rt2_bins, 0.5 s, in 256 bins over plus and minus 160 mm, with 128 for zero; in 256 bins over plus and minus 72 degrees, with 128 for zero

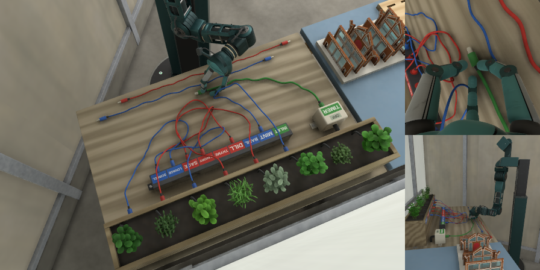R 342 132 25, 49 -45 -75, -54 52 -66, 26, tips 0 -19 153, 16 9 153, -23 13 155. Base. Camera 938 197 1057, -36 -6 -93, -6 100 -4

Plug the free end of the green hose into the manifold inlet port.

0 128 128 124 128 128 128 215 128 128 128 128 128 128 132 125 127 128 128 128
